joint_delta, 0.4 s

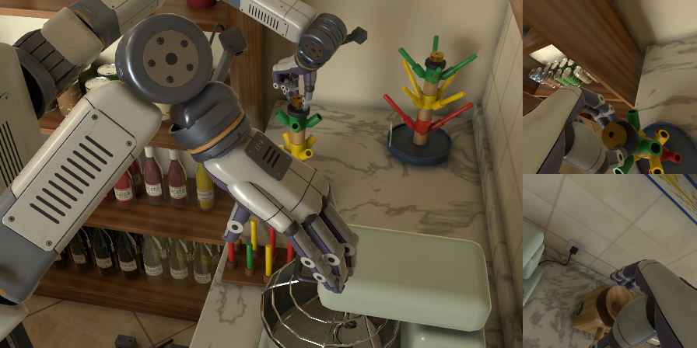R joints 102 22 -63 82 -116 102 -128, 618 -87 555, 0 0 -100, 100 0 0, 96, tips 15 -12 123, 21 106 124, 4 106 125, -13 107 122, -28 104 102. L joints -44 114 25 87 90 -102 149, 420 588 296, 0 0 -100, 76 -65 0, 35, tips 15 -22 125, 24 -72 126, 6 -71 125, -10 -40 66, -21 -39 59. Torso joints 880. Base. Camera 740 -461 969, -28 72 -63, 93 36 -1

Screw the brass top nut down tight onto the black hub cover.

L511494495517480506478478t501486497i499508499m500507499r500500497l500500498 B500500500
